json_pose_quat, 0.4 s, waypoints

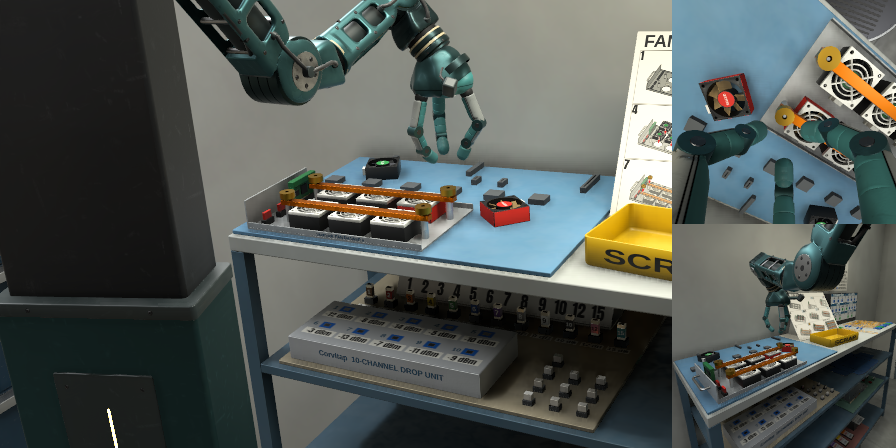R 485 -265 1008, 0 0 -100, 22 97 0, 36, tips 0 -27 153, 23 13 152, -23 13 152. Base. Camera -959 -509 1444, 90 27 -35, 25 -96 -11
{"arm": {"position": [0.485, -0.265, 1.008], "rotation": [0.001, -0.113, -0.994, 0.000], "gripper": 0.036, "thumb": [0.000, -0.027, 0.153], "index": [0.023, 0.013, 0.152], "middle": [-0.023, 0.013, 0.152]}, "base": [0.000, 0.000, 0.000]}

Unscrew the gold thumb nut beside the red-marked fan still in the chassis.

{"arm": {"position": [0.484, -0.264, 0.989], "rotation": [0.000, -0.290, -0.957, 0.000], "gripper": 0.037, "thumb": [0.000, -0.027, 0.152], "middle": [-0.023, 0.014, 0.152]}}
